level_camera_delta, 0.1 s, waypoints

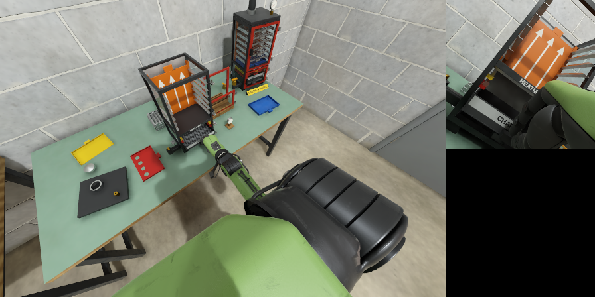R -90 610 423, -35 76 56, -43 -65 63, 0, tips 15 43 124, 23 52 125, 6 50 125, -10 40 61. Base. Head -33 57. Camera 1410, 0 84 54, 100 0 0

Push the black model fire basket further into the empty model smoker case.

R504512494512498510501t500502499i500498500m500498499r500501499 B500500500 E499497
